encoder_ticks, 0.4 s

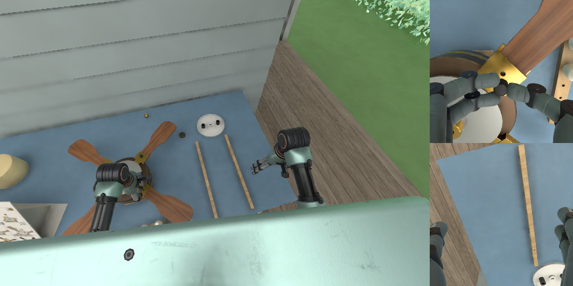R joints -9 10 119 10 -109 -85, 358 -271 246, 0 0 -100, 0 100 0, 126, tips 0 -75 146, 12 74 147, -12 74 147. L joints -15 13 109 12 -89 9, 353 298 170, 8 1 -100, -99 -8 -8, 6, tips 0 14 129, 12 -10 131, -12 -8 131. Torso joints 932. Base. Camera 118 -7 917, 50 -5 -87, -10 -99 0
1946,2159,3398,2165,804,1080,126,0,-75,146,12,74,147,-12,74,147,1876,2201,3292,2185,1031,2150,6,0,14,129,12,-10,131,-12,-8,131,932,0,0,2048

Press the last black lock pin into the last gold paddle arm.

1946,2159,3398,2164,804,1080,126,0,-75,146,12,74,147,-12,74,147,1877,2198,3275,2181,1046,2145,0,0,1,122,12,3,123,-12,3,124,932,0,0,2048
